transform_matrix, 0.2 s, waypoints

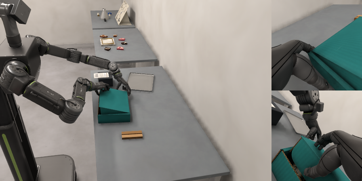R 499 76 103, 36 21 -91, 84 36 41, 56, tips 13 4 104, 20 73 105, 5 73 105, -8 33 56, -18 33 50. L 632 125 48, -22 -45 -87, -90 43 0, 81, tips 13 10 103, 19 -91 104, 5 -89 105, -8 -34 56, -18 -32 50. Base. Camera 458 -1227 945, 17 83 -54, 98 -18 3
right matrix: -0.412 0.838 0.358 0.499 0.910 0.359 0.207 0.076 0.045 0.411 -0.911 0.103; gripper: 0.056; thumb: 0.013 0.004 0.104; index: 0.020 0.073 0.105; middle: 0.005 0.073 0.105; ring: -0.008 0.033 0.056; little: -0.018 0.033 0.050
left matrix: -0.372 -0.903 -0.217 0.632 -0.782 0.430 -0.451 0.125 0.500 0.002 -0.866 0.048; gripper: 0.081; thumb: 0.013 0.010 0.103; index: 0.019 -0.091 0.104; middle: 0.005 -0.089 0.105; ring: -0.008 -0.034 0.056; little: -0.018 -0.032 0.050
base: 0.000 0.000 0.000

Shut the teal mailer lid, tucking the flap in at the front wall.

right matrix: -0.413 0.832 0.369 0.496 0.910 0.361 0.203 0.076 0.036 0.420 -0.907 0.094; gripper: 0.042; thumb: 0.010 0.010 0.104; little: -0.017 0.033 0.050
left matrix: -0.375 -0.901 -0.217 0.631 -0.781 0.433 -0.450 0.125 0.500 0.001 -0.866 0.048; thumb: 0.013 0.010 0.104; index: 0.020 -0.087 0.105; ring: -0.008 -0.034 0.054; little: -0.018 -0.032 0.049
base: 0.000 -0.001 0.000
